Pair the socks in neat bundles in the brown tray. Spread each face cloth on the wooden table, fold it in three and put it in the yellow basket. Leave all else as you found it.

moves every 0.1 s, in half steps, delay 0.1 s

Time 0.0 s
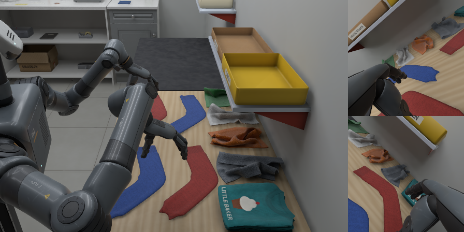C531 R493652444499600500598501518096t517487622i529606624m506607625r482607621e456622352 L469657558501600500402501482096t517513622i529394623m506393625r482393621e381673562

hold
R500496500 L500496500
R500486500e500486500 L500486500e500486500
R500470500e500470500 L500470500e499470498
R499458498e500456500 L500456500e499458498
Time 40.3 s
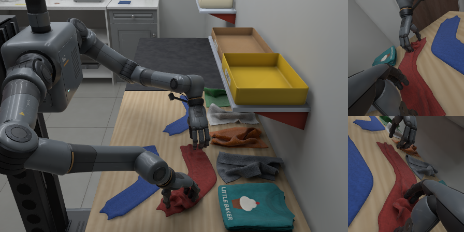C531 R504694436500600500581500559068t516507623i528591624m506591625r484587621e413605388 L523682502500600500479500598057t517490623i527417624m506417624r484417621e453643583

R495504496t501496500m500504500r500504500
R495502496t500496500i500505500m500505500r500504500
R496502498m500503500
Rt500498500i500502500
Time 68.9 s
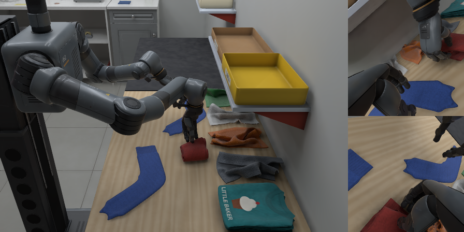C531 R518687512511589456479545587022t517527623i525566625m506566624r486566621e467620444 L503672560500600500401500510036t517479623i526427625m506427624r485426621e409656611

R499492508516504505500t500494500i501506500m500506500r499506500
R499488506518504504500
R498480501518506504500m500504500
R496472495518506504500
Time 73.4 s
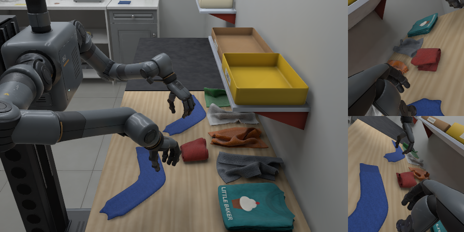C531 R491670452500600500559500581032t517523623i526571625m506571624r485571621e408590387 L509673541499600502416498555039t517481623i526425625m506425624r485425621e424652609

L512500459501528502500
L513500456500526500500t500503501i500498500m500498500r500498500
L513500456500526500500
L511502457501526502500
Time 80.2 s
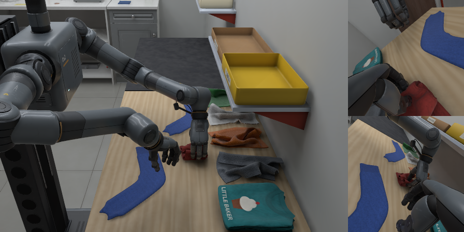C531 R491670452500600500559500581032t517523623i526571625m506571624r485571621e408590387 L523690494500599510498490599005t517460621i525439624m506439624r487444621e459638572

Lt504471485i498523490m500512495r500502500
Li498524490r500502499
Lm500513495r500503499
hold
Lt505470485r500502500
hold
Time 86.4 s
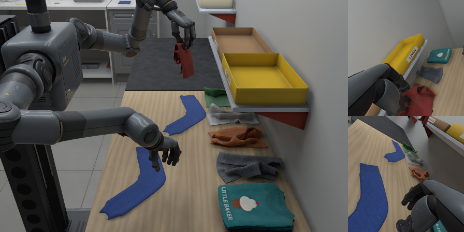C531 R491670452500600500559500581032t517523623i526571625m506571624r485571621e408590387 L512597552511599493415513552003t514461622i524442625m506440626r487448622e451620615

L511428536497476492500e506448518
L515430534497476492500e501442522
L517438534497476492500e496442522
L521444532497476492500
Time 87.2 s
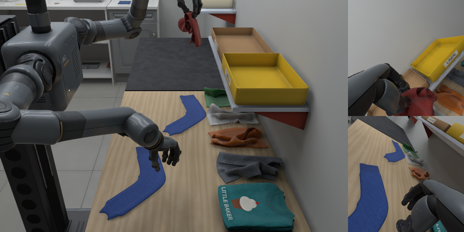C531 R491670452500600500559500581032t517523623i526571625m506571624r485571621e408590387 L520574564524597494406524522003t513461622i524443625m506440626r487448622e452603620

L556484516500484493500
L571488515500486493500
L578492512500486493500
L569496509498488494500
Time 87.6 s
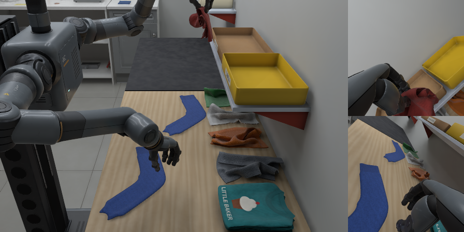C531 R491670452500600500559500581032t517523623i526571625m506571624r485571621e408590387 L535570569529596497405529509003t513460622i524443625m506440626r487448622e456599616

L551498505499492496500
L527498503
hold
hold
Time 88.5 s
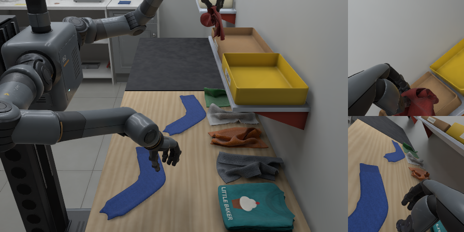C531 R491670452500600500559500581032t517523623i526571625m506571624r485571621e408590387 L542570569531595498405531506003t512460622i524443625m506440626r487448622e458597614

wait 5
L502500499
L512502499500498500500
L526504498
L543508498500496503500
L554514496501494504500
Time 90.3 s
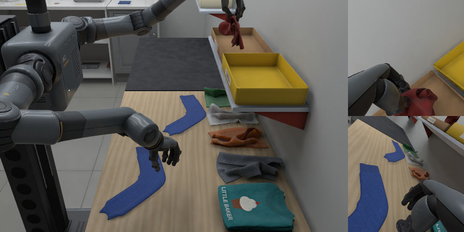C531 R491670452500600500559500581032t517523623i526571625m506571624r485571621e408590387 L563580569523597499403523501003t512461622i524443625m506440626r487448622e465595603

L517538500499500506500
L517538500499500506500
L519536499
L520532500
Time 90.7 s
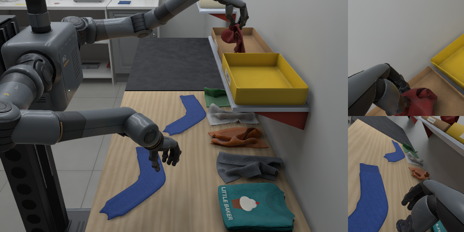C531 R491670452500600500559500581032t517523623i526571625m506571624r485571621e408590387 L567588568518598499402518502003t512461622i524443625m506440626r487448622e466596601

L523528501
L524526500
L526524498
L526522501
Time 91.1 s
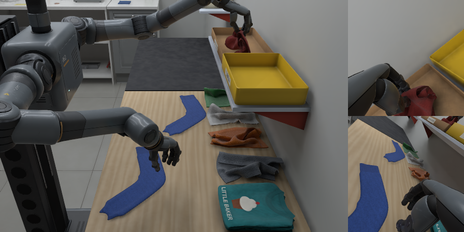C531 R491670452500600500559500581032t517523623i526571625m506571624r485571621e408590387 L573595568518598500402518502003t512461622i524443625m506440626r487448622e468598597

L526522501
L524522500
L524522500
L523522498
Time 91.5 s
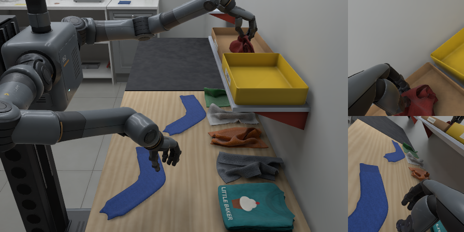C531 R491670452500600500559500581032t517523623i526571625m506571624r485571621e408590387 L578600568518598500402518502003t512461622i524443625m506440626r487448622e469598594

L523522498
L522522499500498497500
L523520501
L521520502
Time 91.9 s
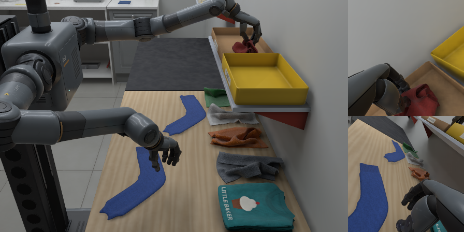C531 R491670452500600500559500581032t517523623i526571625m506571624r485571621e408590387 L583605568518598500402518501003t512461622i524443625m506440626r487448622e471598590

L522520499
L522518499
L517516500500500497500
L511512502m500516493
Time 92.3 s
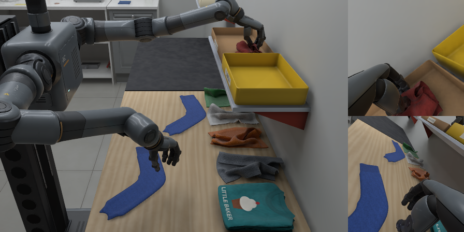C531 R491670452500600500559500581032t517523623i526571625m506571624r485571621e408590387 L588609568519598500402519501003t512461622i524443625m506440626r487448622e472597585

L507508503
Lr500503499
L502504499t509466482
Li498524489
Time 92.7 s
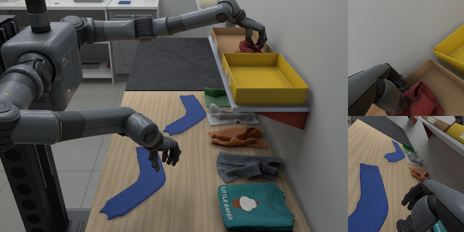C531 R491670452500600500559500581032t517523623i526571625m506571624r485571621e408590387 L589609568520598500402520501003t512461622i524443625m506440626r487448622e472597585

hold
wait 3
L503504500
L504504499498502501500t508474489i499518492m500512494r500500499
Lt506490498i499507497m500506497r500496499
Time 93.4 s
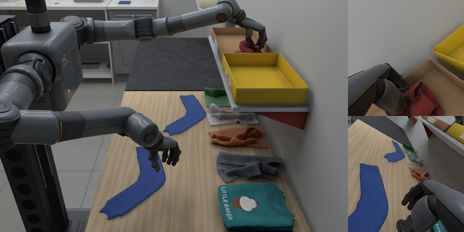C531 R491670452500600500559500581032t517523623i526571625m506571624r485571621e408590387 L589609568520598500402520501003t512461622i524444625m506440626r487448622e472596584

L503502500t505506501i500495499m500498498r499489500
L504502499501500502500t505503501i500498499m500502498r499494500
L504502499t504509501i501493499m500496498r499492500
Lt503506501i500497500m500498499r500498500
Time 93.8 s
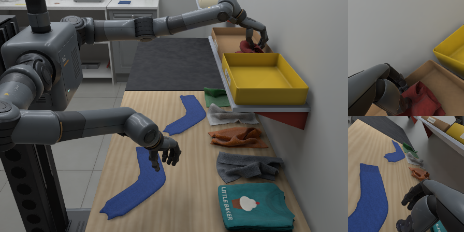C531 R491670452500600500559500581032t517523623i526571625m506571624r485571621e408590387 L590609568519598500402519502009t515465623i525440625m506439625r486440621e472595583

L503500498t503511500i501491499m500492499r499493500
L504498499t502508500i500498500m500497500r500497500
L504496499t501513500i501494501m500494501r499493500
L504494499i500497501r500496500
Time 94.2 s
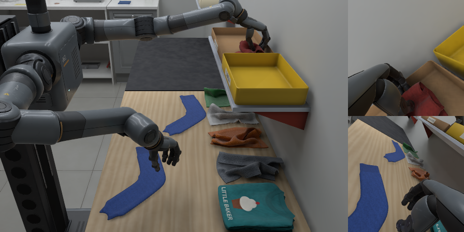C531 R491670452500600500559500581032t517523623i526571625m506571624r485571621e408590387 L591609568519598500402519502023t518473623i525434624m506434624r486434621e473593581

L503490500t500512500i500495500m500494500r499494500
L501486502t500509500m500496500
L498482501
L495472504t499505500i500497500m500497500r500497500
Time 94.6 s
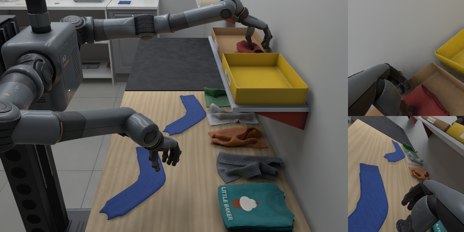C531 R491670452500600500559500581032t517523623i526571625m506571624r485571621e408590387 L591607568519598500402519502040t518484623i526429625m506428624r485428621e473591579

L489458505t499502500
L484448509t499496500
L479450512t499494500
L478458514e494490529
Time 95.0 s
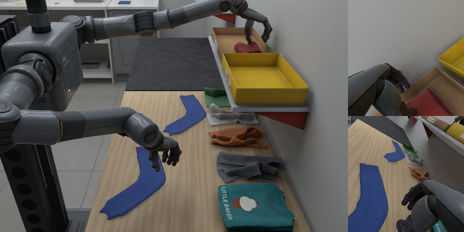C531 R491670452500600500559500581032t517523623i526571625m506571624r485571621e408590387 L589598569519598500402519502043t517485623i526426625m506426624r485426621e473588582

L477466519e493494535
L474472526500502500500
L472478533498504501500
L468478538498504501500
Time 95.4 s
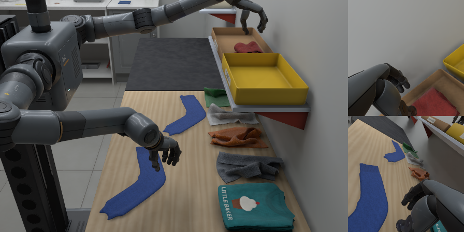C531 R491670452500600500559500581032t517523623i526571625m506571624r485571621e408590387 L584591573519598500402519502039t517481623i526426625m506426624r485426621e471588588

L465480543500504503500
L462480550500506503500
L460484557500508503500
L459488559501508502500i500499500r500499500
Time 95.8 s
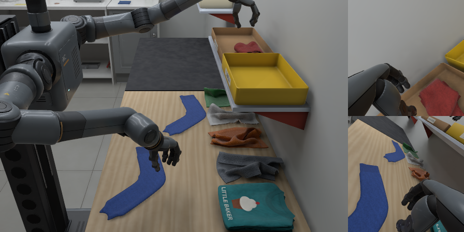C531 R491670452500600500559500581032t517523623i526571625m506571624r485571621e408590387 L576586584518598499402518506039t517481623i526426625m506426624r485426621e467590600

L465494550
L473498537498504501500
L484500519
hold
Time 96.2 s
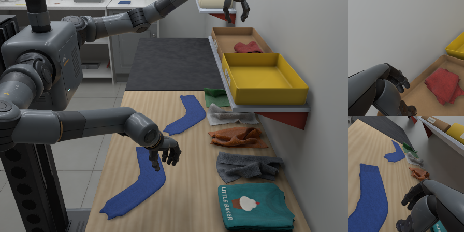C531 R491670452500600500559500581032t517523623i526571625m506571624r485571621e408590387 L569585593518598498402518510040t517481623i526425625m506426624r485425621e463592607

L500500497501500502500
hold
L498500501
R500500507 L480500507500504500500
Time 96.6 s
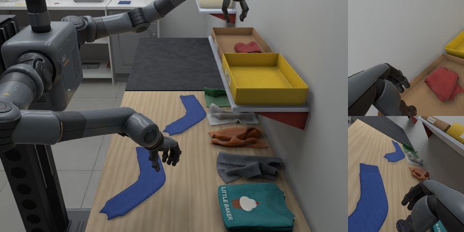C531 R491670452500600500559500581032t517523623i526571625m506571624r485571621e408590387 L569585593517599498402517510040t517481623i526425625m506426624r485425621e463592607

R499500516 L461500514501508502500
R498498524 L438500523501512504500e461518548
R500498530500502500500 L423502526499514506500e452518557
R500498534 L417502528501516504500
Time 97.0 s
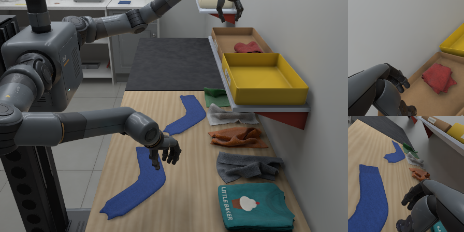C531 R491670455500600500559500581032t517523623i526571625m506571624r485571621e409594387 L559586597515599498403515517040t517481623i526425625m506426624r485425621e456596617

R500498537 L420502529501518504500
R500500537502502499500 L426504527499518506500
R501500539 L430506523499518506500
R501500539 L436508524502520506500
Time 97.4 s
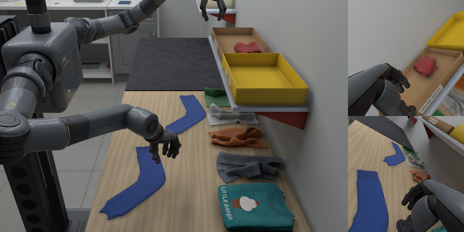C531 R491670463500600501560499580032t517523623i526571625m506571624r485571621e412601387 L542586602513599497405513529040t517481623i526425625m506426624r485425621e445600626

R501500542t500498500i500502500m500502500r500502500 L440508523502520506500
R501500542500502500500 L448508523501518504500
R500500544i500501500 L455510523501518504500
R501500546502502499500 L464514521501520504500
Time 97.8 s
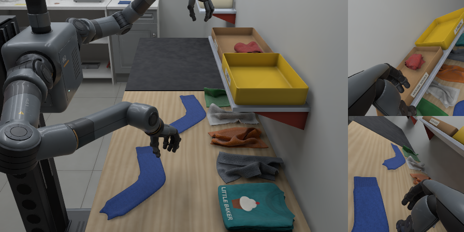C531 R492670472500600501561499579035t517521623i526573625m506572624r485572621e417609389 L530588607509599497410510542040t517481623i526425625m506426624r485425621e437602631

R502500548 L470518520501520504500
R502500550 L471528518501520504500
R503502555500502497500 L474540519501520504500
R504504556 L477554519502522503500
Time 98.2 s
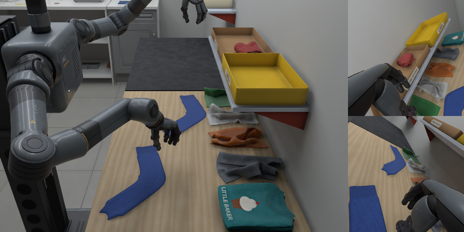C531 R492670483501600502561498579035t517521623i526572625m506573624r485573621e423618393 L523593611506600496417507555040t517481623i526425625m506426624r485425621e433605633

R503504559502502499500 L477566516501522502500
R505506561 L479576515501522502500
R506506562 L480582517502522503500t500498500i500502500m500501500r500502500
R506506562502502499500 L483584517502522503500t500494500i500503500
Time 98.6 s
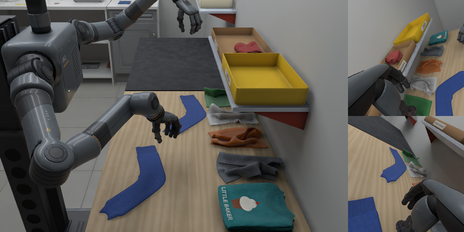C531 R493671496501600502563498578035t517521623i526572625m506573624r485573621e431628401 L518608615504600497427505568040t517481623i526425625m506426624r485425621e427613635

R505508561 L486586515500522503500t500499500i500502500
R505508558 L489586513500520503500t500493499i500504499m500502499
R507508557500502500500 L492584513501520502500t500502500i500499500m500501500
R506508552 L495578514501520502500i500499500
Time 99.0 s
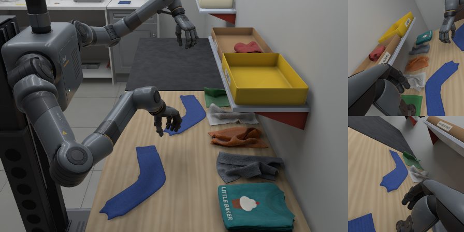C531 R494673509502600502563497577035t517521623i526572625m506573624r485573621e438635411 L516627618502600497438504579032t517476623i526429624m506427624r485427621e423620634

R505508551 L498574511500518500500
R505510551502502499500 L504574512500518500500
R506510552 L507574513500518500500
R506512552500502500500 L512574513500520500500
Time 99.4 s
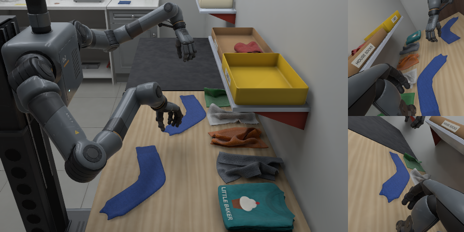C531 R495674519502600503564497577035t517521623i526572625m506573624r485573621e442639418 L515641621502600497449504586036t517479623i526427624m506427624r485427621e423624632

R506514552 L515576514502520499500
R508514551500502500500 L517576513502518499500
R505514548502502499500 L515574511500516500500
R505516544500502497500 L515572511501516502500
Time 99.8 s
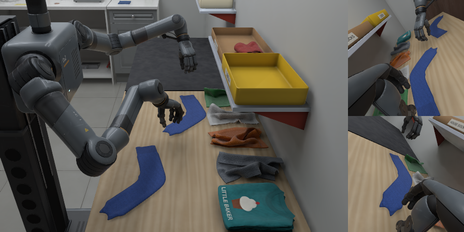C531 R497677530501600502565498576035t517521623i526572625m506573624r485573621e447642428 L519658623501600497462504592036t517479623i526427624m506427624r485427621e428627629

R505516538 L516570508502514499500
R504518529500502500500 L515564507502512499500
R504518522 L509558506500510500500
R501520514 L504552502500508500500
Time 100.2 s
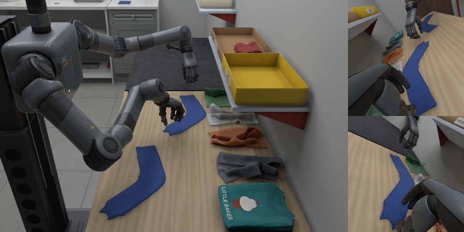C531 R498682539502600502567497575035t517521623i526572625m506573624r485573621e449645437 L522674626501600497473503596036t517479623i526427624m506427624r485427621e436629623

R499520506 L501546502502506499500
R500522500 L502540499502506499500
R500524500e494500499 L500538500
R500526500 L500536500500504500500
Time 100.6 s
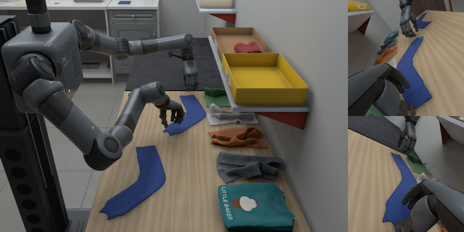C531 R498686541502600502567497575035t517521623i526572625m506573624r485573621e448646437 L523683626501600497477503597036t517479623i526427624m506427624r485427621e439630621

R500528500 L500530500
R500524500 L500522500
R499516498 L500516500
R499506498
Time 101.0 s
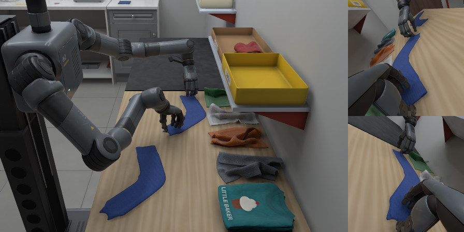C531 R498692541502600502567497575035t517521623i526572625m506573624r485573621e447647438 L523690626501600497479503598036t517479623i526427624m506427624r485427621e441630618

hold
hold
R500500500
L498500501
R500502500 L497502500
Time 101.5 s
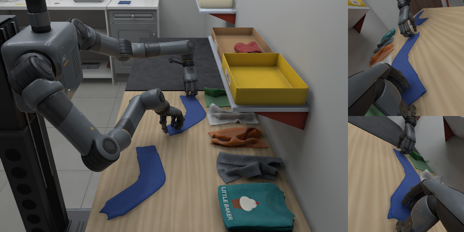C531 R498692541502600502567497575035t517521623i526572625m506573624r485573621e446647438 L523691626501600497479503598036t517479623i526427624m506427624r485427621e441630618

R500506500 L499506498
R500506500 L500506500
R500506500 L500506500
R500506500 L500506500
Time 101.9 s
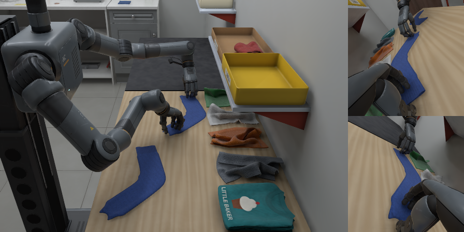C531 R498693541502600502567497575035t517521623i526572625m506573624r485573621e446648438 L523692626501600497479503598036t517479623i526427624m506427624r485427621e441631617

R500506500 L500508500
R500506500 L500506500
R500506500 L500506497
R500508500 L500508497
